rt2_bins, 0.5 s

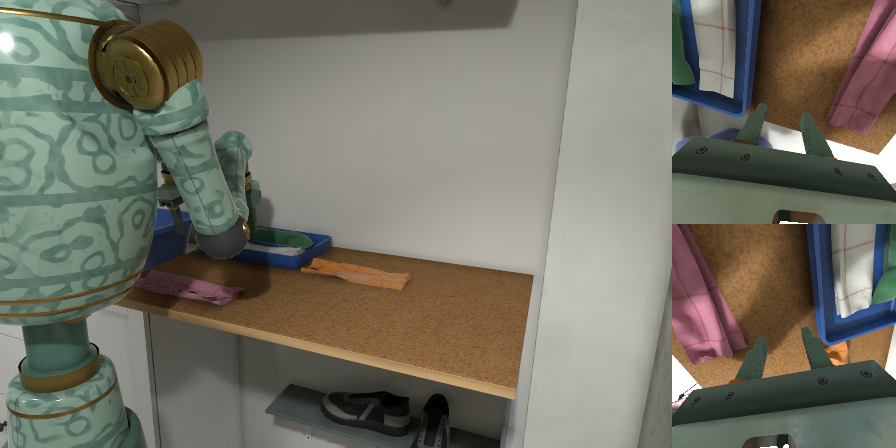R 446 -91 116, 22 1 -98, 98 0 22, 48. L 447 88 116, 22 -1 -98, -98 1 -22, 48. Base. Camera -508 -773 440, 88 41 -25, 42 -91 1

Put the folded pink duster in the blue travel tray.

0 54 124 112 128 149 128 144 54 129 112 128 148 128 144 128 128 128
